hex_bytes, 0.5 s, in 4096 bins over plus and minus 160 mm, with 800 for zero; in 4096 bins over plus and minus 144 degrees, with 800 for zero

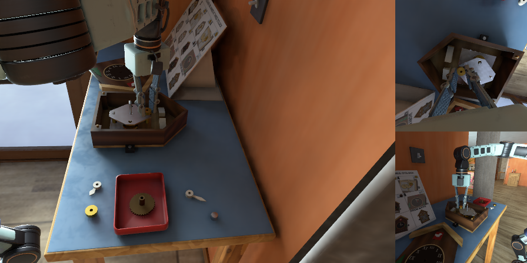R -83 469 614, 0 100 -1, -79 0 -61, 22. Camera 540, 9 66 75, 99 -13 0

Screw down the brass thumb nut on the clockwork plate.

7F780A8027FE800B59FF3
